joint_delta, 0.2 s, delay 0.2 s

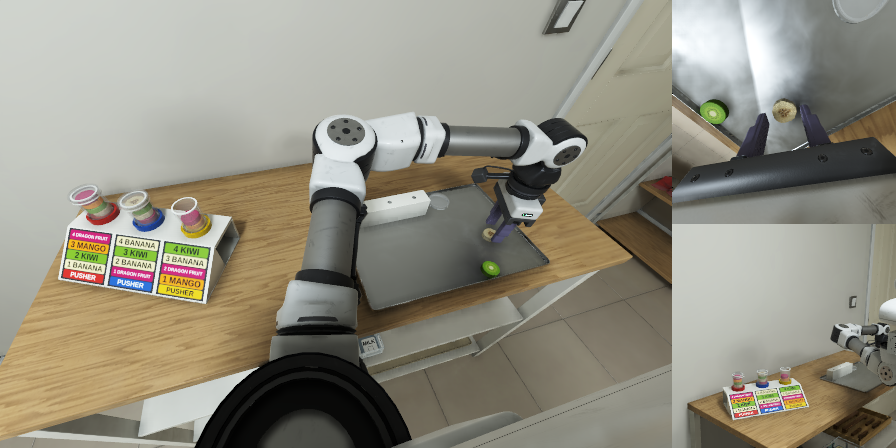R joints 14 103 94 89 78 86 12, 531 -481 35, 0 -1 -100, 91 -41 1, 45. Torso joints 567. Base. Head -15 49. Camera 245 -20 505, 63 -17 -75, -26 -97 0

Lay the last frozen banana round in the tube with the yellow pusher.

R500491509503509491498493
